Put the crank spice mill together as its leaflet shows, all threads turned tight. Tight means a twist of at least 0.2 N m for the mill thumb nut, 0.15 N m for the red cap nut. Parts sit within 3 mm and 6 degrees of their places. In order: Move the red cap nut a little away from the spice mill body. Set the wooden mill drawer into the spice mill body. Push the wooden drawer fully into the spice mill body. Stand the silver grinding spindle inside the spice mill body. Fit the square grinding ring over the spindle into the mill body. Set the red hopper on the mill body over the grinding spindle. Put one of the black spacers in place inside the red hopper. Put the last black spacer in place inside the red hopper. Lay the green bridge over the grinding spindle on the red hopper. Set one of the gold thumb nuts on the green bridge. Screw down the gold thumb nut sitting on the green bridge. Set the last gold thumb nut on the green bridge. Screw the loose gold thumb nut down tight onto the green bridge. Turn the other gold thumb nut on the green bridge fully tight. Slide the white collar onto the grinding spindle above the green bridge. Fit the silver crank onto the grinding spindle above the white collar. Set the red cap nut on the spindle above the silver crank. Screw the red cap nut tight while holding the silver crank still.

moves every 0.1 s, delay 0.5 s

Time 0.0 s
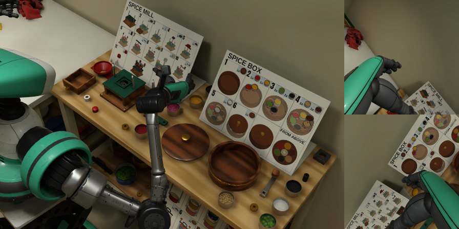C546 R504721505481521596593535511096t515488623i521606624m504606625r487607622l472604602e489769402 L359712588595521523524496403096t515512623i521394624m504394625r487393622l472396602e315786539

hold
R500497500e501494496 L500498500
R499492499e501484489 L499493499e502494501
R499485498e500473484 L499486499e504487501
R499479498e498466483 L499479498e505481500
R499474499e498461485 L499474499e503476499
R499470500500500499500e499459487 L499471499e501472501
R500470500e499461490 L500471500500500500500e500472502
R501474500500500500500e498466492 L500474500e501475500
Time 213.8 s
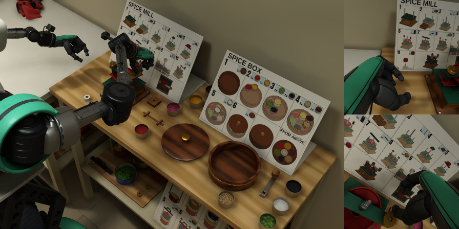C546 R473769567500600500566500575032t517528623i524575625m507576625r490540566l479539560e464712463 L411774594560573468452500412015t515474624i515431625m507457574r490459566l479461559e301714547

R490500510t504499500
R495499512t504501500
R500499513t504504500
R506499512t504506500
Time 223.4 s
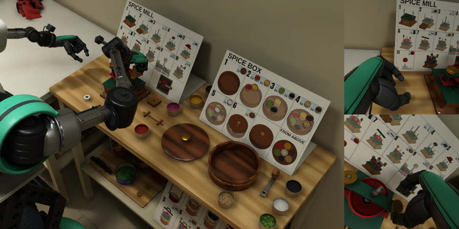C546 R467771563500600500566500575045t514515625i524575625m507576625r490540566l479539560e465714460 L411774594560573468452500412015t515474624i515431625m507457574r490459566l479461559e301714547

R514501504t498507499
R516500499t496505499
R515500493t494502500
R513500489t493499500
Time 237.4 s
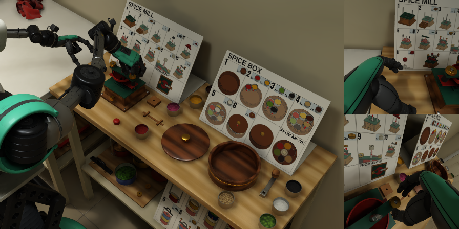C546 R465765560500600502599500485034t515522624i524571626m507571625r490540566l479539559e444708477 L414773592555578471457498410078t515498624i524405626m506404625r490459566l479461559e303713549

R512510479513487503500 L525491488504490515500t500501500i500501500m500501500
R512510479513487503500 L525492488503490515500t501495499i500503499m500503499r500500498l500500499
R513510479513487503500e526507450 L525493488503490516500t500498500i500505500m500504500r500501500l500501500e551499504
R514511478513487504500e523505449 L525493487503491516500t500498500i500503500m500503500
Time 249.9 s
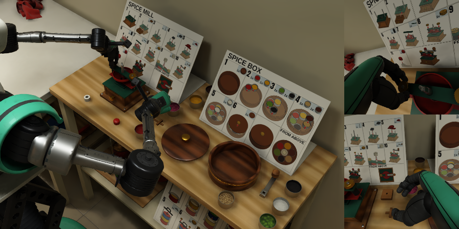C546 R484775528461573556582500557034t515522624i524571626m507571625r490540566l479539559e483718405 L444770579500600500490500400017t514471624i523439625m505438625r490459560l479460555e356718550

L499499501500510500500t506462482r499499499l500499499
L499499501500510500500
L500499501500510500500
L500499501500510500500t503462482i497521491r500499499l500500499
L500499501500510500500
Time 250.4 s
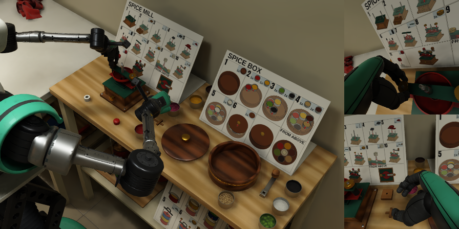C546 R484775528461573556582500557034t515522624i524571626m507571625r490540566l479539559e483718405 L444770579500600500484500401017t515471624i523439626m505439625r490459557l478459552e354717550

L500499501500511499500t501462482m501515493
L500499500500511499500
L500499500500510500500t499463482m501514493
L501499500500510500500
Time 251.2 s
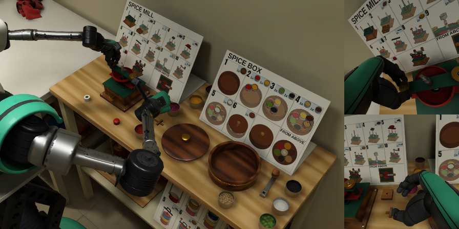C546 R484775528461573556582499557034t515522624i524571626m507571625r490540566l479539559e483718405 L443770579500600500458500409016t520471624i523438626m506440624r490457556l478458551e347717552

hold
Lt496480493i499511496m500507497
Lt501500500i501500500m501500500
Lt500501500i500499500m501499500
Lt500501500i500499500m501498500
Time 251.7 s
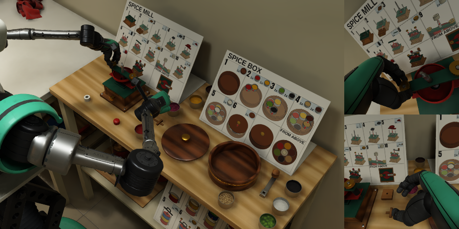C546 R484775528462573556582499557034t515522624i524571626m507571625r490540566l479539559e483718405 L443770579500600500452500412016t521471624i522438626m506441625r490457556l478458551e346717553

Lt499501500i499498500m500498500
Lt499502500i499497500m500497500
Lt496507500i500492500m500491500r500500503l500501503
Lt495505500m500489500r500501504
Lt495502500i501496500m500493500r500503505l501502506
Lm500498500r500502505
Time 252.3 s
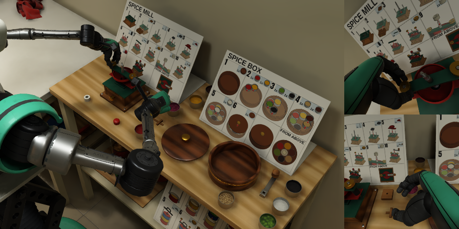C546 R484775528462573556582499557034t515522624i524571626m507571625r490540566l479539559e483718405 L443770579500600500451500413021t523474625i523436626m506438625r490457556l478458551e346717553

Lt498499500m500501500r500500504l500500503
Lr500499503l500500502
Lr500500502
Lr500500502l501500501
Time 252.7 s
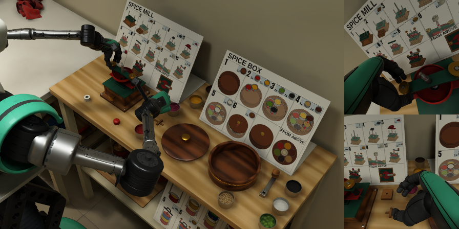C546 R484775528462573556582500557034t515522624i524571626m507571625r490540566l479539559e483718405 L444770579500600500451500413035t518479625i523429626m506428625r490458559l478459554e346717553

Ll501500501
Lr500500501
L500500500500501500500
L500500500500500500500
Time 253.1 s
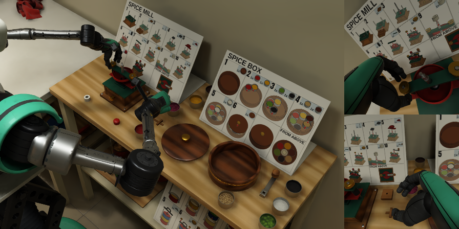C546 R484775528462573556582500557034t515522624i524571626m507571625r490540566l479539559e483718405 L444770579500600500451500413035t516478625i523429626m506429625r490459565l478461558e346717553

L500500500500489500500
L499499499500477500500e518501496
L500499499500469500500
L500499500500469500500
L500500499500479500500
hold
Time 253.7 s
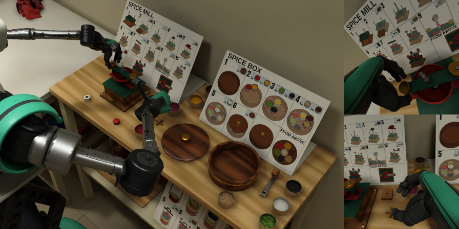C546 R484775528462573556582499557034t515522624i524571626m507571625r490540566l479539559e483718405 L444770579500600500455500411035t516478625i523429626m506429625r490459566l479461559e347717552

hold
hold
hold
L501500500500501501500
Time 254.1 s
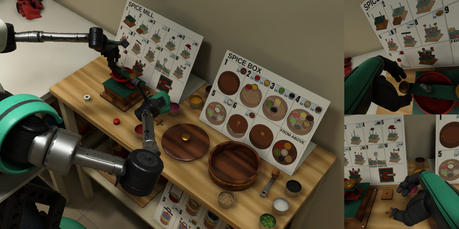C546 R484775528462573556582500557034t515522624i524571626m507571625r490540566l479539559e483718405 L444770579500600500489500401035t516478625i523429626m506429625r490459566l479461559e354718550

L502500500500502500500t499497500i501505500m500502501
Lt499491500i501510500m500508501
Lt500488500i500514499m500512500
Lt500488500i500508499m500512499
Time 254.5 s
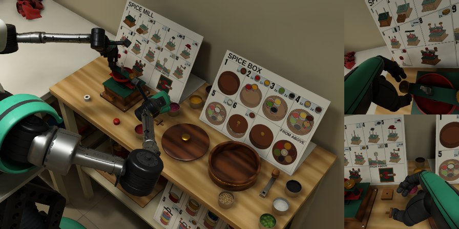C546 R484775528462573556582499557034t515522624i524571626m507571625r490540566l479539559e483718405 L443770579500600500492500400035t516478625i523429626m506429625r490459566l479461559e356718549

Lt500498499i500502499m500502499
Lt502484494i498508497m500507496r500500499l500500499
Lt503469487i497515494m499514492r500500497l500500497
Lt505460481i496520492m499519490
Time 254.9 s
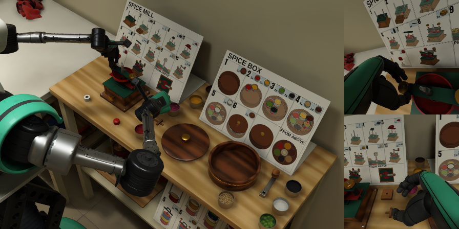C546 R484775528461573556582500557034t515522624i524571626m507571625r490540566l479539559e483718405 L444770579500600500491500400024t515474625i524436626m506433626r490459566l479461559e356718549

Lr500500497
Lr500500497l501499498
Ll501499498
Lr500500497l501499498
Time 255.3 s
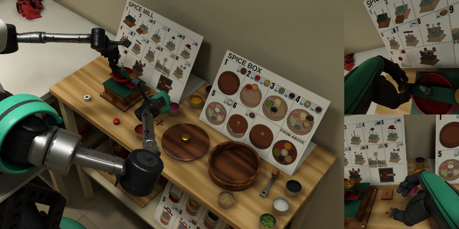C546 R484775528462573556582500557034t515522624i524571626m507571625r490540566l479539559e483718405 L444770579500600500490500400019t515472625i524439625m507437626r490459565l479461559e356718549

Ll500500498
L500499500500504500500r500499497l500500498
L500499500500508500500
L500499500500510500500t506462482r500499498l500499498
L500499500500510500500
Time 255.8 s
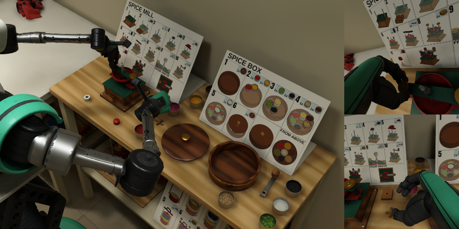C546 R484775528462573556582499557034t515522624i524571626m507571625r490540566l479539559e483718405 L444770579500600500490500400017t514471624i524440625m507437625r490459560l479460554e355718549

L500499501500510500500
L500499500500510500500i496520492r499499499
L501499500501510500500e492495504
L501499500500510500500
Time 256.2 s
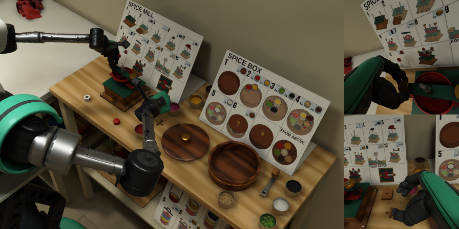C546 R484775528461573556582500557034t515522624i524571626m507571625r490540566l479539559e483718405 L444770579500600500484500401017t515471624i524439625m507437625r490459558l479460552e354718550

L501499500500511500500
L501499500500511500500t499462482m498516492r500499499
L501499500500510500500
L501499500500509500500
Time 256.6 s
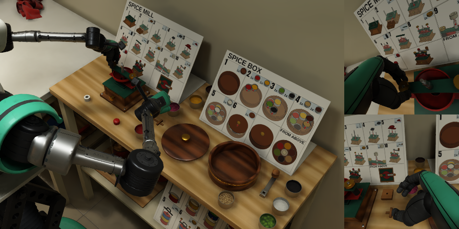C546 R484775528461573556582499557034t515522624i524571626m507571625r490540566l479539559e483718405 L444770579500600500469500405017t518471624i523439626m507438625r490458556l478459551e350717551

L501499500500507500500t497462482i498522491m501514493
hold
Lt495463482i498521491
L501498500
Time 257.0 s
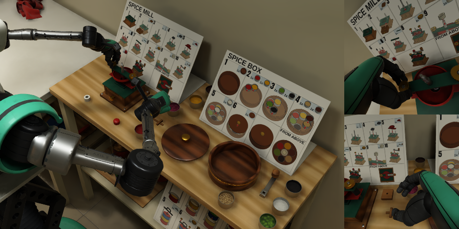C546 R484775528462573556582499557034t515522624i524571626m507571625r490540566l479539559e483718405 L444771579500600500456500410016t520470624i522438626m505440624r490457556l478459551e347717552

hold
L501498500500502500500t493462482i495519492
L501498500500506499500
L501498500500510499500
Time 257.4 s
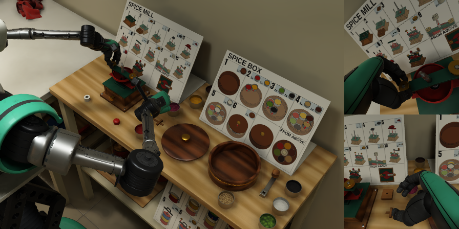C546 R484775528462573556582499557034t515522624i524571626m507571625r490540566l479539559e483718405 L443771579500600500451500413016t521470624i524439626m506440625r490457556l478459551e346716553

L501498500501511500500
L501498500501509500500t492462482i498520492
hold
hold
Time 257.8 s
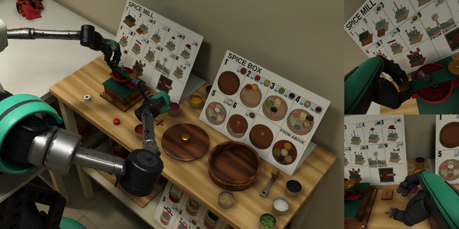C546 R484775528462573556582500557034t515522624i524571626m507571625r490540566l479539559e483718405 L444771579500600500449500414016t520471624i523439626m506440625r490457556l478459551e345716553

Lt491462482i495518493
hold
L501499501500501500500
L501499501500505500500
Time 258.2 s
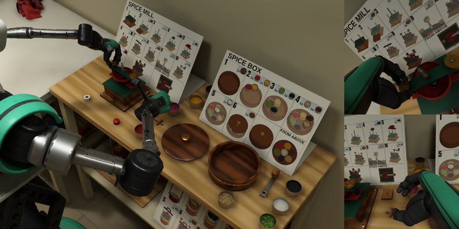C546 R484775528462573556582499557034t515522624i524571626m507571625r490540566l479539559e483718405 L444771579500600500440500420016t520470624i525440625m506440625r490457556l478459551e343716553

L501498501500508500500t492463482i497519492
L500498501500510500500
L500499501500511500500
L500498501500511500500
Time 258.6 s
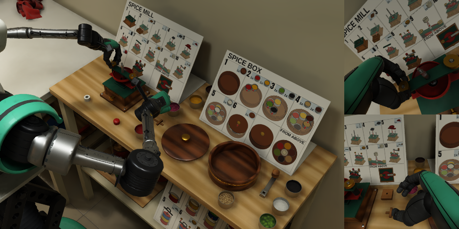C546 R484775528462573556582499557034t515522624i524571626m507571625r490540566l479539559e483718405 L444771579500600500440500420017t518470624i524439626m506439625r490457556l478459551e343716553

L500498501500510500500
L501498501500507499500
hold
hold
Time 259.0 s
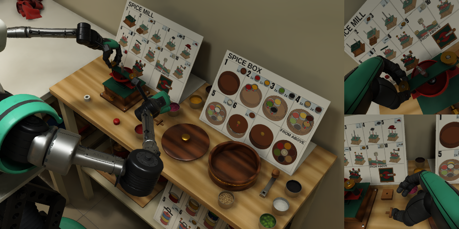C546 R484775528462573556582499557034t515522624i524571626m507571625r490540566l479539559e483718405 L444771579500600500431500428016t516471624i525440625m506439625r490457556l478459551e342716554

Lt498472489i497514495m500511495
Lt497490497i499505498m500504498
Lt500501500i500499500m500499500
Lt499501500i500499500
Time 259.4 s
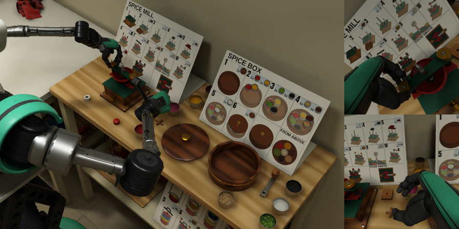C546 R484775528462573556582499557034t515522624i524571626m507571625r490540566l479539559e483718405 L444771579500600500425500434017t516471624i525440625m506439625r490457556l478459551e340715554

Lt499501500i500498500m500498500
Lt499500499i500497500m500498500
Lt499503499i500493500m500494500r500501501l500501501
Lt498505499i499491500m500492500r500501502l501502503
Lr500502506l500502505
L499501500t499501500i499497500r500501504
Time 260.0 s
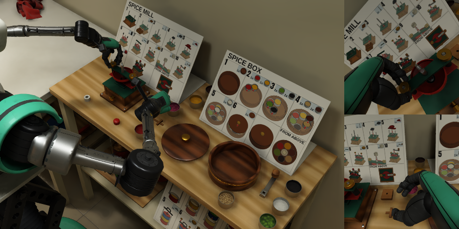C546 R484775528462573556582500557034t515522624i524571626m507571625r490540566l479539559e483718405 L444770579501600500424501435022t517475625i525438626m506437625r490457556l478459551e340715554

Lr500501507l500500502
Ll501500502
Lr500501503
Lr500500501
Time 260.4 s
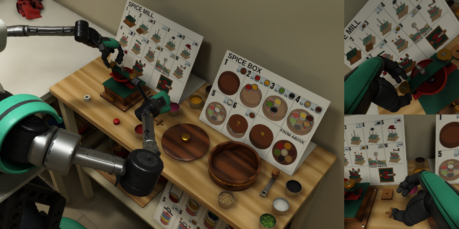C546 R484775528462573556582500557034t515522624i524571626m507571625r490540566l479539559e483718405 L444770579501600500424501435035t515479624i524429626m506429625r490458559l478461554e340715554

Lr500500501l500500502
hold
L500494500
L500483500500500501500
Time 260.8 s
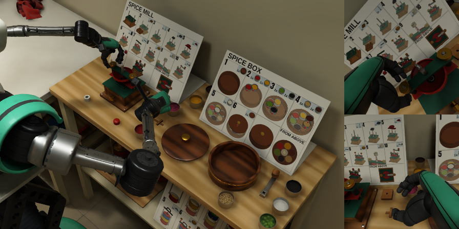C546 R484775528462573556582500557034t515522624i524571626m507571625r490540566l479539559e483718405 L444770579501600500424500435035t515478624i524429626m506429625r490460566l479461558e340715554

L500474500
L500471500e499486504
L500477500
L500487500
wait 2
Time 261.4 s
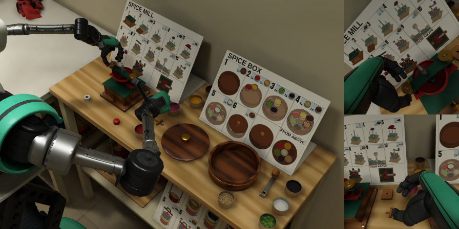C546 R484775528461573556582500557034t515522624i524571626m507571625r490540566l479539559e483718405 L444766579500600500424500435035t515478624i524429626m506429625r490460566l478461559e340715554

hold
Lt500500501i500498501m500501500
Lt499507502i498490502m500508496
Lt499520502i496478501m499524477
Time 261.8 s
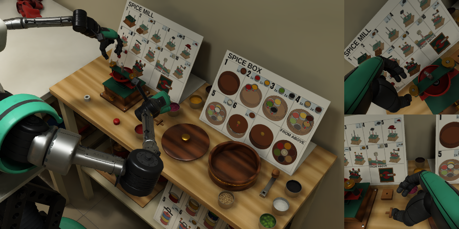C546 R484775528462573556582500557034t515522624i524571626m507571625r490540566l479539559e483718405 L444759579500600500424500435035t515478624i524429626m506429625r490460566l478461559e340710556

Lt500528499i496472498m500525462
Lt500525497i494477496m500515462
Li495487497m501503476
Lt500507498m501502490
Lm500501494
L500499500i499500500m500501496
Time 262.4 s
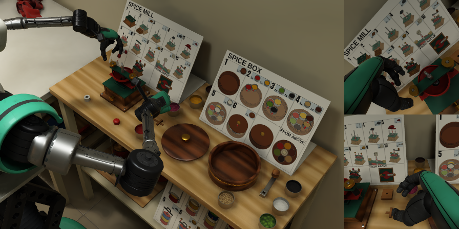C546 R484775528461573556582500557034t515522624i524571626m507571625r490540566l479539559e483718405 L444759579500600500424500435052t515497626i521407627m505452602r490460566l478461559e340710555

L493500498498501498500t500490501i499504501
L480502494495501495500t500485501i499510501
L464506490491502492500t500484501i500511501
L451509486487502490500t500487500i500512500
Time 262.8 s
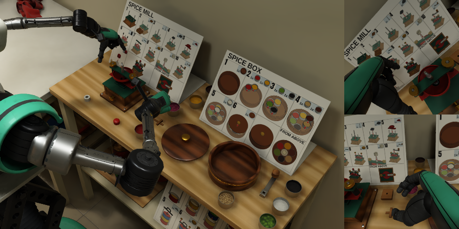C546 R484775528462573556582500557034t515522624i524571626m507571625r490540566l479539559e483718405 L444759579500600500424500435071t515512623i516395624m506457577r490460566l478461559e340710555

L447513485484503488500t500486500i500512500
L449519485483503488500t500493500i500512500
L458528488483504488500t500494500i500511500
L467537491483504488500t500497500i500505500
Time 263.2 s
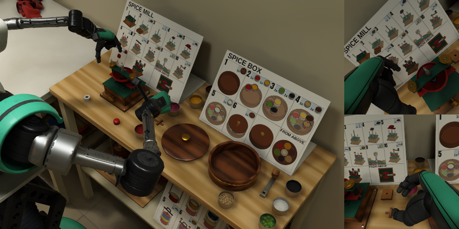C546 R484775528461573556582500557034t515522624i524571626m507571625r490540566l479539559e483718405 L437760576505600494423500436052t515498624i515405625m506457575r490460566l478461559e330711556

L476546495483503487500i500504500
L484554499483502487500t500502500i500501500
L489554501485502489500t501493499i501510499m500500499r500500499
L493548501488502491500t500499500i500501500r500500499
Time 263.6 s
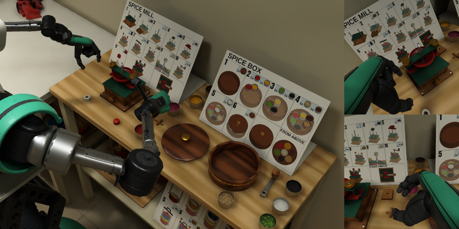C546 R484775528462573556582499557034t515522624i524571626m507571625r490540566l479539559e483718405 L420766570518595475421499439034t515487624i515418625m506457575r490460566l478461559e311711552

L496532500492501493500t501492499i501507499
L499516499496500496500t500501500i500496500m500500501r500500501e505512496
hold
hold
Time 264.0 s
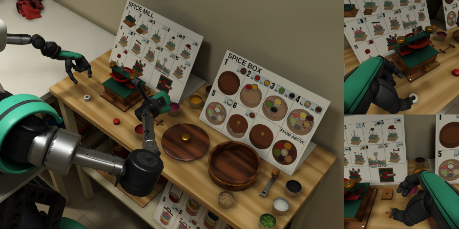C546 R484775528462573556582499557034t515522624i524571626m507571625r490540566l479539559e483718405 L412784568532582453418499443030t515485624i515423625m506457575r490460566l478461559e302715548

hold
L502505496
L505511492
L507514490
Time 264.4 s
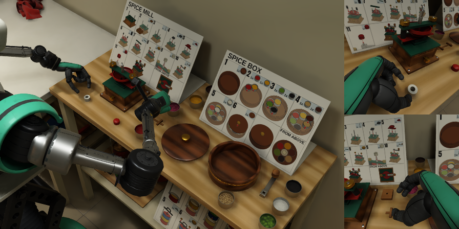C546 R484775528462573556582500557034t515522624i524571626m507571625r490540566l479539559e483718405 L411794568538574445417501444025t515481624i516425625m506457574r490460566l478461559e306725545

L506512491
L506511491
L505510492
L503506495
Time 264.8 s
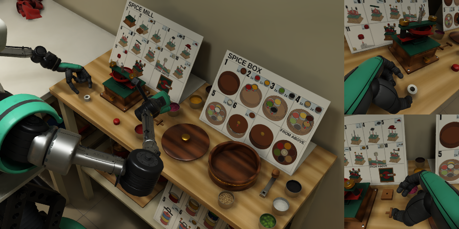C546 R484775528462573556582499557034t515522624i524571626m507571625r490540566l479539559e483718405 L412795567538574445417501444027t515482624i516424625m506457575r490460566l478461559e306725544

hold
hold
Lt500498500i500502500
Lt500492500i500507500
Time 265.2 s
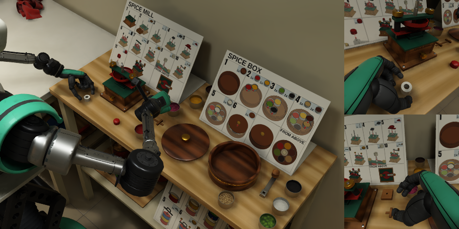C546 R484775528462573556582500557034t515522624i524571626m507571625r490540566l479539559e483718405 L414801563538574445417500444027t515482624i516424625m506457575r490460566l478461559e308729543

Lt500489500i500511500
Lt500490500i500511500
Lt500497500i500505500
Lt500498499i500503499m500500499r500500499
Lt501494498i501506498m500500497r500500497l501499498
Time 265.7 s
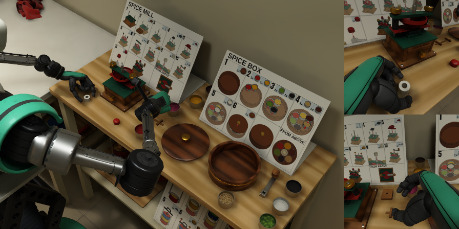C546 R484775528462573556582500557034t515522624i524571626m507571625r490540566l479539559e483718405 L415802562538574445417501444025t515481624i516425625m506457575r490460566l478461559e309729543

Lt501491498i501508498
L500499500m500500497r500500497l501499497
L500494500t501491498i501508498m500500497r500500497
L500488500i501509497m500500497r500500497l500500498
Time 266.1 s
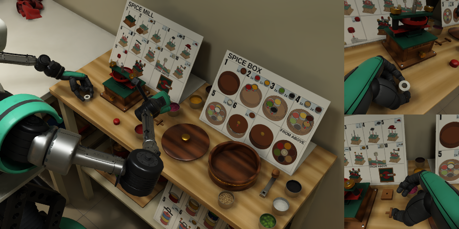C546 R484775528462573556582500557034t515522624i524571626m507571625r490540566l479539559e483718405 L415802562538574445417501444012t515472624i516434625m506457574r490460566l478461559e309729543

L500485500m500500497r500500497l500500498
L500486500t501491498i501509498m500500497r500500497l500500498
L500490500
Lm500500497r500499497l500499498
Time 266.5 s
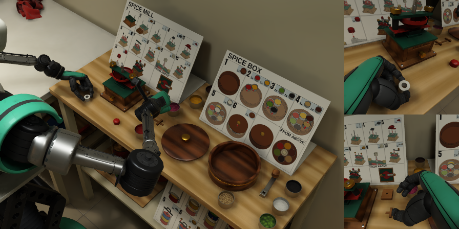C546 R484775528462573556582500557034t515522624i524571626m507571625r490540566l479539559e483718405 L415801562538574445417501444010t516471624i516435625m506456571r490460563l479460556e309729543

hold
Lt500491498i501510497m500500497l500499498
hold
L501493500500501500500m500499498r500499499
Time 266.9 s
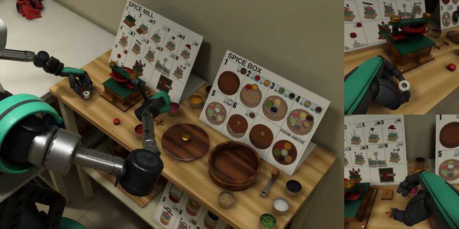C546 R484775528462573556582499557034t515522624i524571626m507571625r490540566l479539559e483718405 L415796562538575445417501444010t516471624i516435625m506456567r490460559l479460554e307726544

L503482501
L507469502500501500500
L511459503501502499500t501490498i501509498r499499499
L518454503e503482510
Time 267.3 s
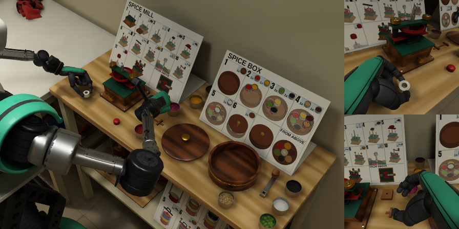C546 R484775528462573556582500557034t515522624i524571626m507571625r490540566l479539559e483718405 L415796562538574445417500444010t515471624i516436625m506456564r490459557l478459552e307726544

L524455504500502499500e511485511
L530459505500502499500
L534463507500503499500
L538467507
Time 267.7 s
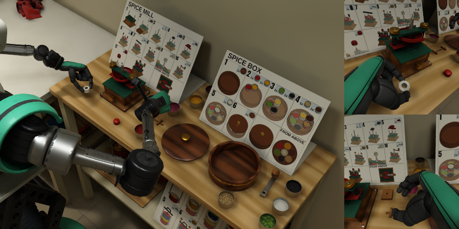C546 R484775528462573556582500557034t515522624i524571626m507571625r490540566l479539559e483718405 L416787563537575445417500445010t515471624i516436625m506455563r490458556l478458551e306723546

L541469507501502499500
L542472508501502499500
L543474508501502499500
L540482508501502499500
